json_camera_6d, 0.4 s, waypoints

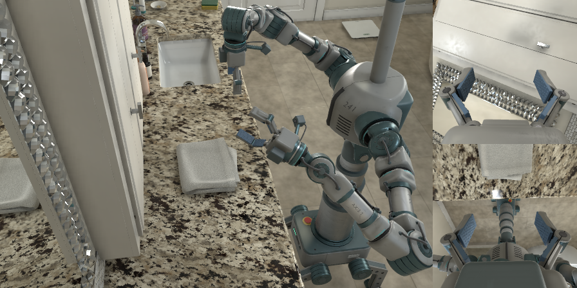R 56 -190 1372, 1 71 70, -13 -69 71, 96. L 69 -55 1086, -85 -52 3, -25 47 85, 96. Base. Camera 1210, 0 -72 -70
{"right": {"position": [0.056, -0.190, 1.372], "rotation": [-0.991, 0.100, -0.086, -0.132, -0.693, 0.709], "gripper": 0.096}, "left": {"position": [0.069, -0.055, 1.086], "rotation": [0.460, -0.712, 0.531, -0.255, 0.467, 0.847], "gripper": 0.096}, "base": [0.000, 0.000, 0.000]}

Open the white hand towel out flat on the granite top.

{"right": {"position": [0.057, -0.190, 1.373], "rotation": [-0.991, 0.100, -0.087, -0.132, -0.692, 0.709], "gripper": 0.096}, "left": {"position": [0.096, -0.129, 1.131], "rotation": [0.193, 0.018, 0.981, -0.832, 0.532, 0.154], "gripper": 0.096}, "base": [0.000, 0.000, 0.000]}
